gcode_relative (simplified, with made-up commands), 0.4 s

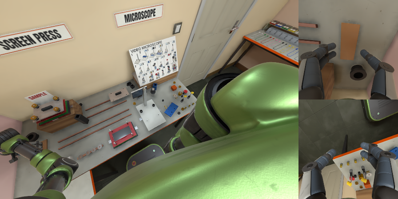R 149 -546 129, 0 0 -100, 31 95 0, 60, tips 0 -39 145, 12 38 147, -12 38 147. L 523 614 74, 0 0 -100, 0 100 0, 60, tips 0 39 145, 12 -38 147, -12 -38 146. Base. Camera 93 -33 820, 45 -26 -85, -49 -87 0

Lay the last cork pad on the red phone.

T1 G91 G1 X0.0 Y0.0 Z0.0 A0.0 B0.0 C0.0 S60.6
T2 G91 G1 X2.2 Y-1.5 Z-12.9 A0.0 B0.0 C0.0 S60.2
